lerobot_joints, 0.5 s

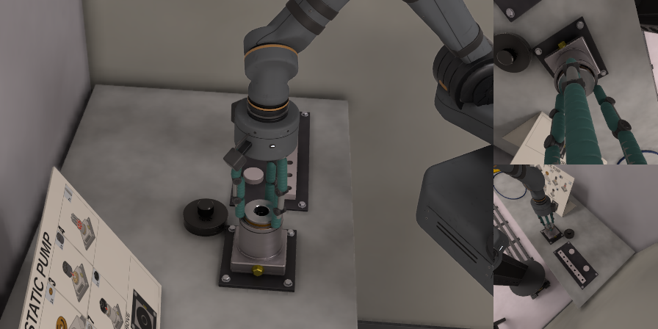R joints -14 -62 29 111 -13 46 85, 297 373 970, 1 0 -100, -35 -94 0, 58. Torso joints 812. Camera -591 926 1880, 68 -40 -62, -49 -87 3
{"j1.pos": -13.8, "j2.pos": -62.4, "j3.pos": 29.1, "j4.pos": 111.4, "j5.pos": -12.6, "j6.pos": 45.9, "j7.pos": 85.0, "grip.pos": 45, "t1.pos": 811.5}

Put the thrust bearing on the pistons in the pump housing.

{"j1.pos": -13.8, "j2.pos": -62.4, "j3.pos": 29.1, "j4.pos": 111.4, "j5.pos": -12.6, "j6.pos": 45.9, "j7.pos": 84.9, "grip.pos": 56, "t1.pos": 811.6}
